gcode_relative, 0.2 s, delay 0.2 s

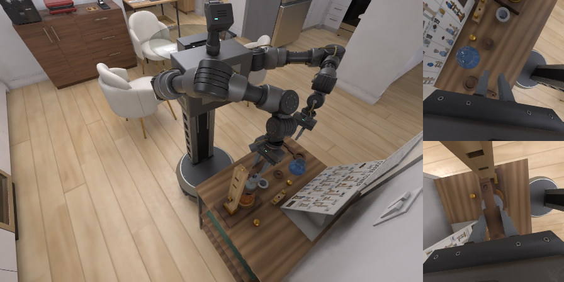R 548 -75 303, 2 -19 -98, -99 -12 0, 33. L 461 264 205, 11 -36 -93, -94 -33 1, 21. Base. Camera 795 -466 953, -54 34 -77, 52 86 2

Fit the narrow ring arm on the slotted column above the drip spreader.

T1 G91 G1 X-0.5 Y-0.8 Z-1.5 A0.0 B0.0 C0.0 S24.7
